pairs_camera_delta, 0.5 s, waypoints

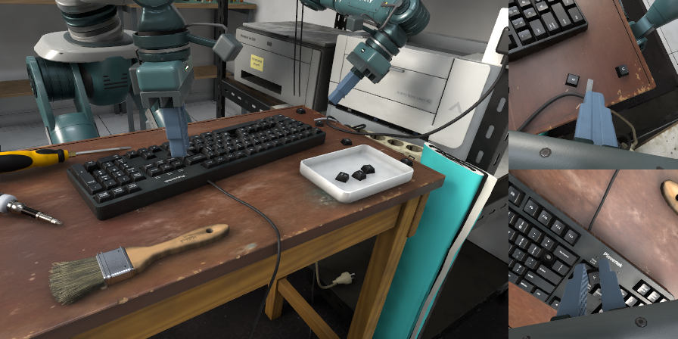R -105 -36 512, 5 87 48, 0 48 -87, 15. L 178 -158 790, -61 69 38, -1 -49 87, 0. Base. Camera 289, 7 -87 -49

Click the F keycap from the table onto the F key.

R: position x=+74 y=-42 z=+87 rotation rx=-2.2 ry=+29.2 rz=+15.7 grip=-4 | L: position x=+0 y=+0 z=+0 grip=+1 | base forward=+0 left=+0 turn_left=+0.0
